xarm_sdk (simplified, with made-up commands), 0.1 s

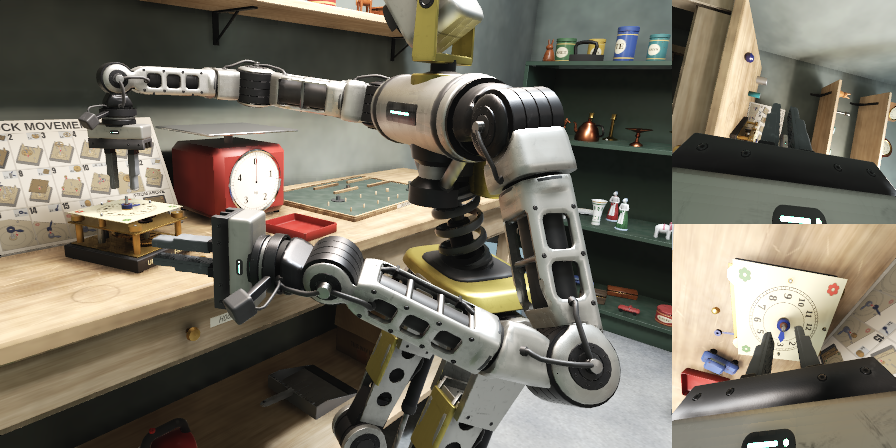R 579 -324 157, 0 0 -100, 95 -32 0, 30. L 485 171 169, 87 -50 0, 0 0 100, 12. Base. Camera 459 773 370, -29 -92 -27, -96 29 3
right.set_servo_cartesian([579.0, -323.5, 156.5, -179.9, 0.1, 71.4])
right.set_gripper_position(231)
left.set_servo_cartesian([485.4, 170.8, 168.6, 89.9, 0.1, 60.0])
left.set_gripper_position(90)
base.move(0.0, 0.0, 0.0)

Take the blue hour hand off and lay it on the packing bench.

right.set_servo_cartesian([579.0, -323.6, 143.5, -179.9, 0.1, 71.5])
right.set_gripper_position(262)
left.set_servo_cartesian([485.1, 171.0, 169.0, 89.9, 0.1, 60.0])
base.move(-0.1, 0.0, 0.0)
